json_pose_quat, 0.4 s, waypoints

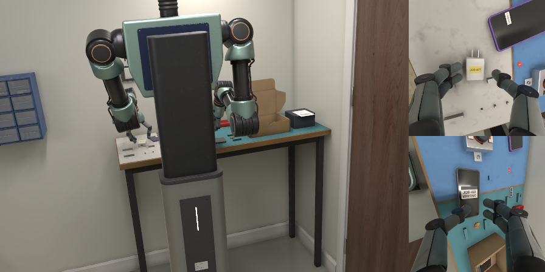R 443 -204 92, 50 13 -86, 87 0 50, 22, tips 0 -20 146, 12 19 147, -12 19 147. L 557 145 43, 18 -16 -97, -16 -98 13, 53, tips 0 36 145, 12 -35 146, -12 -35 146. Base. Camera -1301 148 639, 93 -16 -32, -20 -98 -8
{"right": {"position": [0.443, -0.204, 0.092], "rotation": [0.137, 0.668, 0.695, 0.228], "gripper": 0.022, "thumb": [0.000, -0.020, 0.146], "index": [0.012, 0.019, 0.147], "middle": [-0.012, 0.019, 0.147]}, "left": {"position": [0.557, 0.145, 0.043], "rotation": [0.074, 0.990, -0.071, 0.096], "gripper": 0.053, "thumb": [0.000, 0.036, 0.145], "index": [0.012, -0.035, 0.146], "middle": [-0.012, -0.035, 0.146]}, "base": [0.000, 0.000, 0.000]}

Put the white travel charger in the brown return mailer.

{"right": {"thumb": [0.000, -0.021, 0.146]}, "left": {"position": [0.557, 0.145, 0.019], "rotation": [0.081, 0.988, -0.072, 0.114], "gripper": 0.054}}
